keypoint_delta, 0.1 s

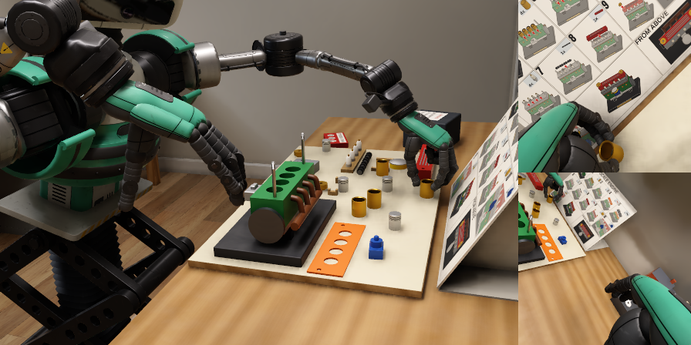R -99 229 583, 1 100 0, 99 -1 16, 96, tips 15 -12 123, 21 106 124, 4 106 125, -13 107 122, -28 104 102. L 308 410 1048, 0 100 0, -86 0 51, 23, tips 15 -25 125, 24 -62 125, 6 -65 126, -10 -40 66, -21 -39 60. Base. Camera 1256, -2 34 94, 100 6 0

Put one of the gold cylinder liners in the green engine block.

R500500500t500500500 L500500500513500492487500508t501494499i500501500m500503499r500500500l500500499 B500500500
